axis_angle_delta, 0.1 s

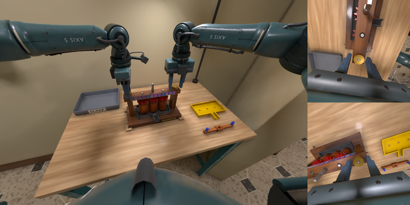R 525 -137 172, 0 1 -100, 9 -100 -1, 42. L 485 84 172, 0 0 -100, -100 -9 0, 42. Base. Head -4 42. Camera 113 -5 438, 74 -5 -67, -7 -100 0

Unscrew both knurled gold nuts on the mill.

right position: 0.0 0.0 0.0; rotation: -0.01 0.01 -1.00 28.6
left position: 0.0 0.0 0.0; rotation: 0.00 0.00 -1.00 28.6
base: 0.0 0.0 0.0
